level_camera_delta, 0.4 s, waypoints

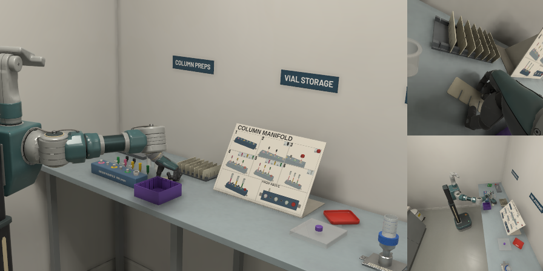R -130 797 2094, 0 100 0, 97 0 26, 23, tips 17 20 106, 17 72 107, 6 43 74, -10 40 66, -21 39 59. Base. Camera 1633, 1 27 96, 100 -3 0

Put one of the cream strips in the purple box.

R500500500500500500485t500503499i500497499m500500495r500500495l501500496 B500500500
